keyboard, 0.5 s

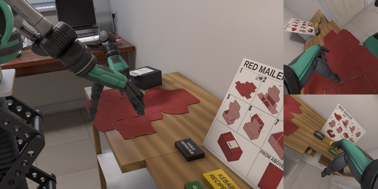R -90 325 725, 0 100 0, 95 0 30, 96, tips 15 -12 123, 21 106 124, 4 106 125, -13 107 122, -28 104 102. L -134 463 1275, 5 100 1, -35 1 94, 72, tips 15 12 123, 15 -105 124, 6 -43 74, -10 -40 66, -21 -39 60. Base. Camera 543, -3 36 93, 100 8 0

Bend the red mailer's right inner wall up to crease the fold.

R> x24 index -6 0 0 middle 2 -62 -50 ring 2 -66 -51 little 8 -68 -35
